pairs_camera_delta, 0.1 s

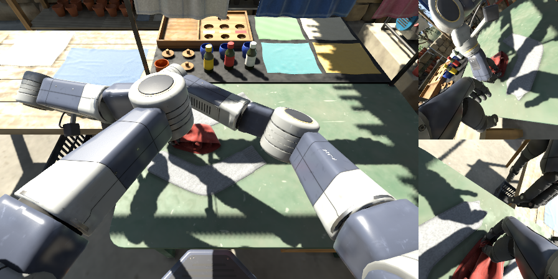R -115 1 694, 40 57 72, -90 13 41, 0, tips 14 39 124, 23 52 126, 4 55 124, -13 49 122, -28 52 110. L -253 -20 634, 0 57 82, -87 41 -28, 42, tips 15 -18 124, 21 -75 125, 4 -75 125, -12 -76 122, -28 -78 109. Base. Head 0 55. Camera 1401, 0 -57 -82

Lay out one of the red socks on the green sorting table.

R: position x=-3 y=+0 z=-1 grip=+24 thumb thumb_x=+1 thumb_y=-15 thumb_z=+1 index index_x=-1 index_y=+16 index_z=+0 middle middle_x=+0 middle_y=+14 middle_z=+1 ring ring_x=+0 ring_y=+19 ring_z=+1 little little_x=+1 little_y=+18 little_z=+0 | L: grip=-1 thumb thumb_x=+0 thumb_y=+0 thumb_z=+0 index index_x=+0 index_y=+0 index_z=+0 middle middle_x=+0 middle_y=+0 middle_z=+0 ring ring_x=+0 ring_y=+0 ring_z=+0 little little_x=+0 little_y=+0 little_z=+0 | base forward=+0 left=+0 turn_left=+0.0
